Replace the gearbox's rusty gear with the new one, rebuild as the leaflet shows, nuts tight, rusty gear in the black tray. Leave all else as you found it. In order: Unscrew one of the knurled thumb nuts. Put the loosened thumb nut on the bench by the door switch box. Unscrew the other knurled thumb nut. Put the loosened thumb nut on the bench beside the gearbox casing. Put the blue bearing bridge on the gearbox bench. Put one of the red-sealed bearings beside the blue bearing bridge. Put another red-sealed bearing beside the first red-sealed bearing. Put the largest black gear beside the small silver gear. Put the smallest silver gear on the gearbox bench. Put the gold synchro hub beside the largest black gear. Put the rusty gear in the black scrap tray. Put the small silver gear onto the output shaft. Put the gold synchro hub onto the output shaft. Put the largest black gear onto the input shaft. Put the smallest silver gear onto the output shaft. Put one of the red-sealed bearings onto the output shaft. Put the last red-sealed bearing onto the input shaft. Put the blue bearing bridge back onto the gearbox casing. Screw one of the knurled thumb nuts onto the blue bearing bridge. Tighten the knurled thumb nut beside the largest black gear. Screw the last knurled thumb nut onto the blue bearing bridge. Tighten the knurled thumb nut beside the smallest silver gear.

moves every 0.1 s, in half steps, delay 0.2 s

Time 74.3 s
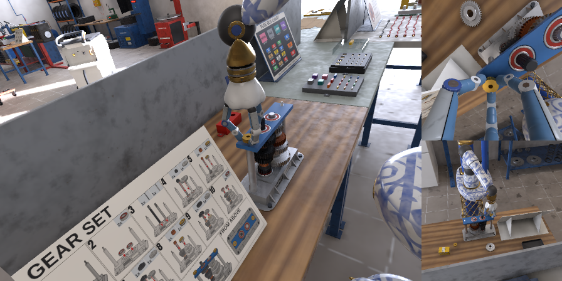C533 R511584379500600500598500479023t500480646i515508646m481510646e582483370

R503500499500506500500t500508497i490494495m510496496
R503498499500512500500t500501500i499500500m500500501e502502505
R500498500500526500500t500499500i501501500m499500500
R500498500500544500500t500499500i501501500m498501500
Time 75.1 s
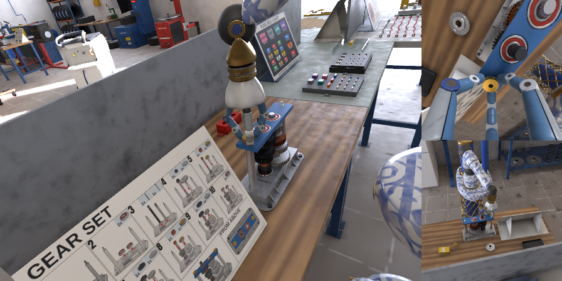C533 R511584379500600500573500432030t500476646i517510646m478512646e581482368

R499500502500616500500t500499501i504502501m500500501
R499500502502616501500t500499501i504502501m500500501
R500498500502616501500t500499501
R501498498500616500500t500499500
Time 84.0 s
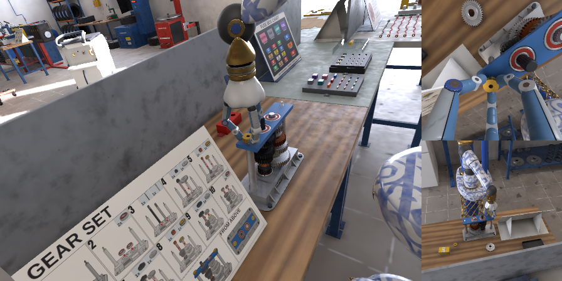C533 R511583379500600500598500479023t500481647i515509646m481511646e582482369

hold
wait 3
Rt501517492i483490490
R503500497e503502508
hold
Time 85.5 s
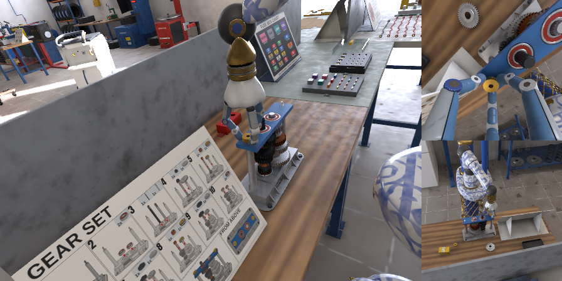C533 R511583379500600500592500461027t500478647i517509646m480513646e582482370

R502498501500610500500t500497499i503503499m497502500
R500498500500616500500t500497500i504503500m498501500
R497500501500616500500i504502501m499500501
R499500502500614500500m500499501
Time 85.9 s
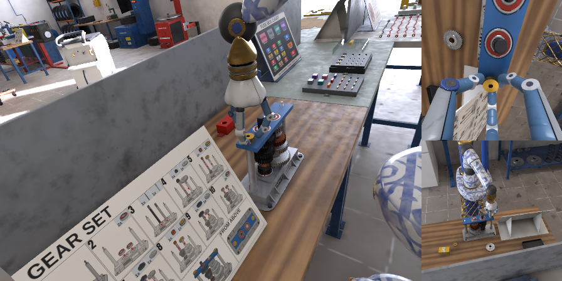C533 R511583379500600500540500408034t500475646i520512645m477514646e581480365

R500498500500614500500t500499500i502501501
R501498498500614500500
R500500500500614500500
R500500500500614500500
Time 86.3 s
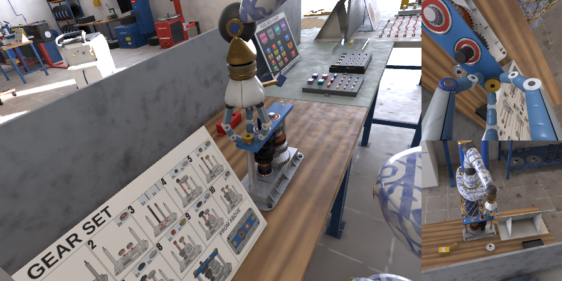C533 R511583379500600500458500409036t500474646i522513647m477513647e579479360

R500498500500614500500
R500498500500616500500
R500500500500616500500
R500500500500614500500
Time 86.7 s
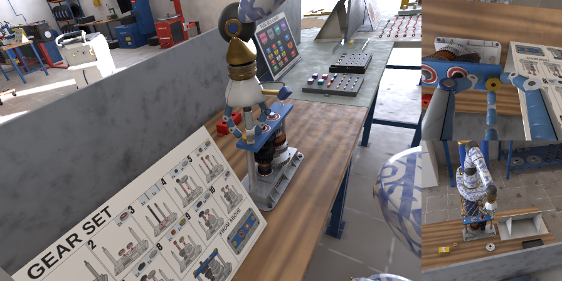C533 R511583379500600500404500470037t500474646i523513647m477513647e577479356

R500500500500612500500
R500502500500608500500
R500504500500584500500
R502502501500556500500
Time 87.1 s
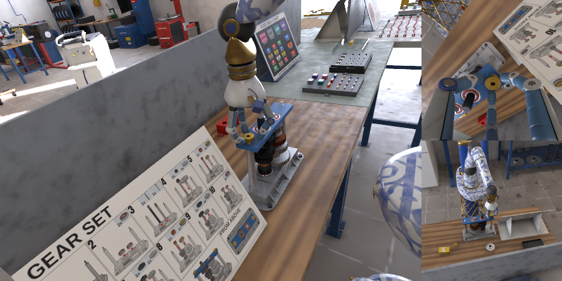C533 R511583379500600500413500550037t500474646i523513647m477513647e575479352

R502500501500528500500
R500500500502508501500
hold
R500500500500500500500
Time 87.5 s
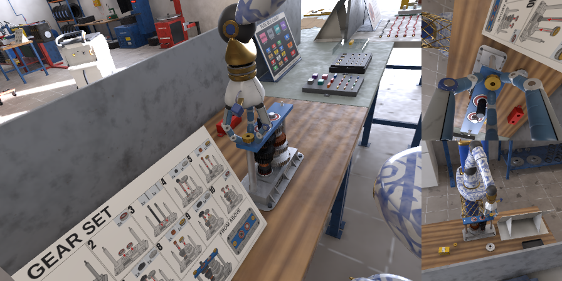C533 R511584379500600500429500570037t500474646i523513647m477513647e575479351

Rt500502500i498499500m502499500
Rt500504500i496497500m504498500
Rt500504500i496497500m504498500
Rt500504500i495497500m504497500
Rt500504500i500500499m504497500
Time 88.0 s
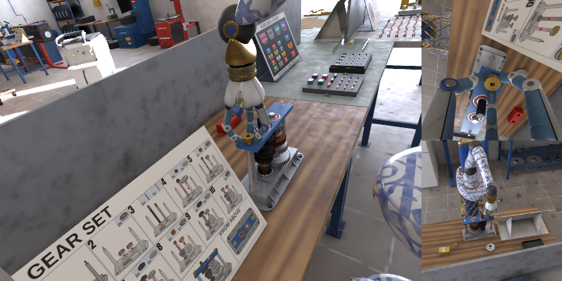C533 R511584379500600500429500570030t500477646i520512647m480511647e575479351

Rt500499500i500500499m504497500
Rt500499500m505498500
Rt500501500i499499500m501500500
Rt500508497i491495496m508496495
Rt500513495i484491493m514492492
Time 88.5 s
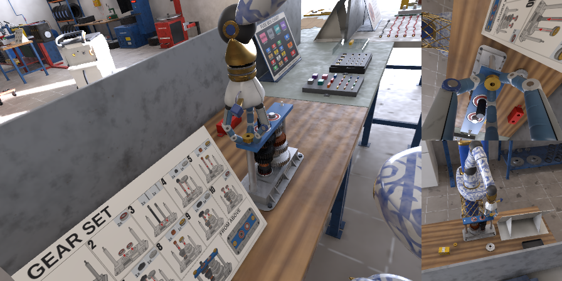C533 R511584379500600500429500570027t500478647i521512647m484509647e575479351

R500500500500496500500m514492492
R500498500500480500500
R502498501500460500500
R502498501500428500500
R500498500500400500500
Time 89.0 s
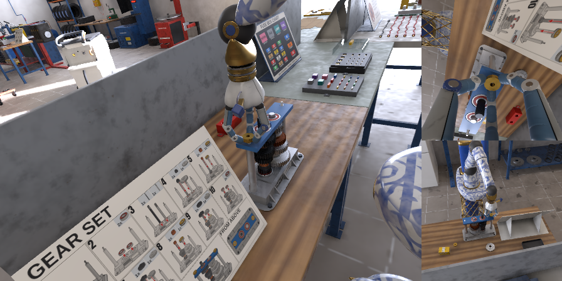C533 R511584379500600500422500563024t500480646i519512646m485508646e575479352

R500500500500386500500t500512495i484489492m516492492
R500500500499384497500t500514494i482488490m518490490
R503500499499380497500t500515493i480487488m519489488
R503500499500382500500
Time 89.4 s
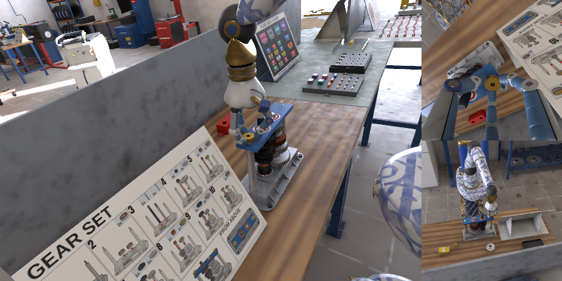C533 R511584379500600500400500496024t500481646i519512646m485509646e576479356

R503500499500382500500
R504500500500382500500m519489489
R504500500499382497500
R504498500499380497500
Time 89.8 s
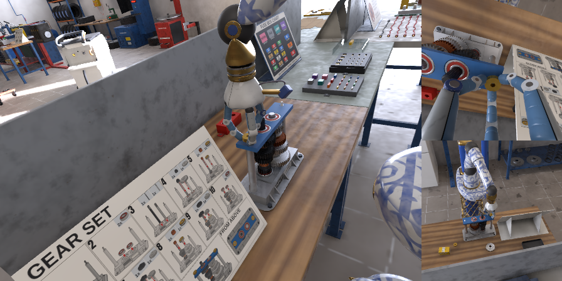C533 R510584379500600500438500421023t500481646i518512646m484509646e578480360

R506500501500380500500
R506500501500382500500
R506500502501384498500
R506500502499390497500i483487490m521491488
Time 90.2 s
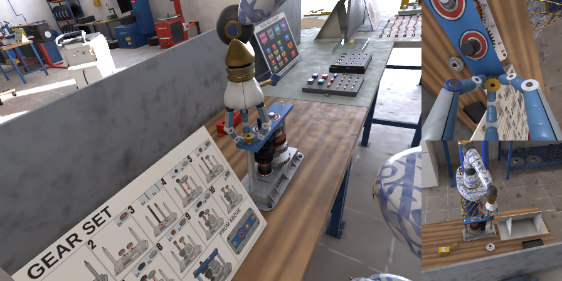C533 R510584378499600500520500402023t500481646i517512646m483509646e580481365

R506500502498414499500
R505500504500442500500
R505500504500470500500
R505500504501490498500
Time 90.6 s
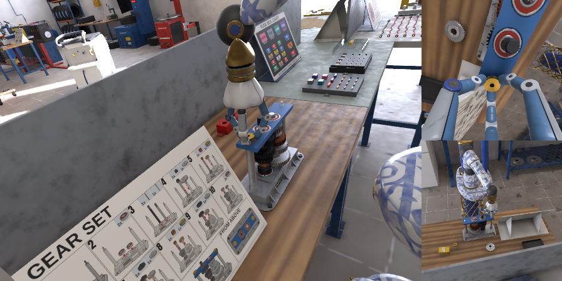C533 R510584378500600500579500439023t500481646i517511646m483508646e582482369

hold
hold
R505498504500502500500
R505494504
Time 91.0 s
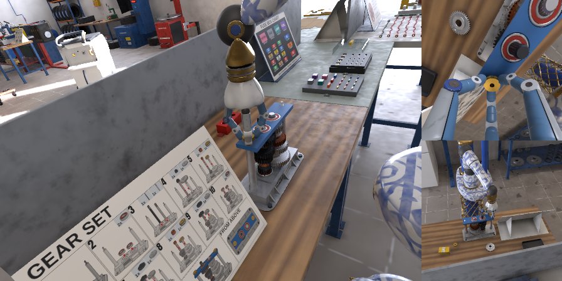C533 R510584378500600500585500447023t500481646i517511646m483509646e582482370

R505490504m522492488
R505488504
R505488504
R505490504
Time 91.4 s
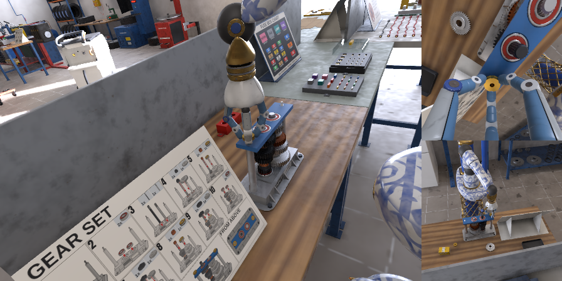C533 R510583378500600500585500447023t500481646i517511646m484509646e582482369

Rt499512494i484490491m518492491
Rt499510495i485493493m513493493
Rt499510496
R500496500t499510496m512492494
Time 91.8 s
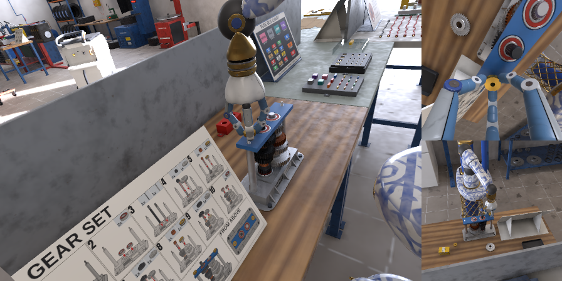C533 R511581379500600500584500446023t500481646i520510646m486510646e583481369

R502486501t499510496
R507474505500504500500
R531466520500512500500
R560466539500522500500t499512495i483491492m515492492
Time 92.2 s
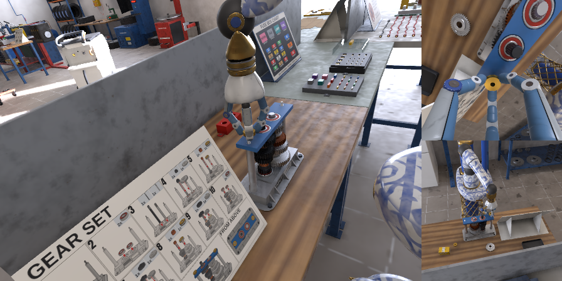C533 R511580379500600500584500446024t500480646i519511646m485510646e584480368

R587478557500542500500t499514493i481490490m517490490
R602492566500562500500t499515493i479489489m519489489
R604506567500580500500t499515493
R597516563499594497500t499514493i479489488
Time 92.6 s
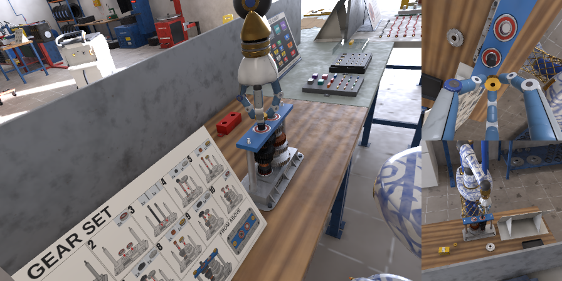C533 R525574388500600500569500428023t500481646i519511646m485510646e595474363

R585524556499602497500t499515493
R575530549501606498500
R567534542501606498500
R561538539501606498500
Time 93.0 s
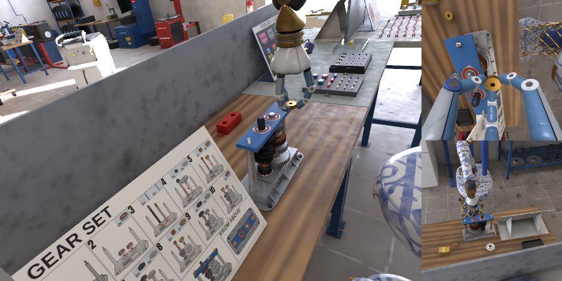C533 R544578401500600500507500400023t500481646i519512646m485509646e600473361

R558544538501606498500
R555552534501606498500
R551560533502606501500
R549568532502604501500
